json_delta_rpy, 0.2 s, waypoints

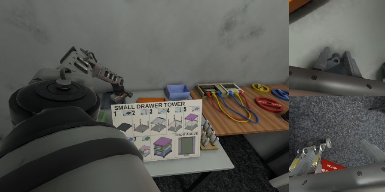R 359 -428 353, 0 0 -100, 0 -100 0, 110. L 278 637 15, 0 0 -100, -95 -30 0, 36. Base. Head 56 40. Camera 88 70 592, 43 63 -64, 83 -56 0

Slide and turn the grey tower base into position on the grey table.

{"left": {"position": {"x": 0.4, "y": -0.3, "z": -1.0}, "grip": 0.24}, "head": {"pan": -0.1, "tilt": 0.0}}
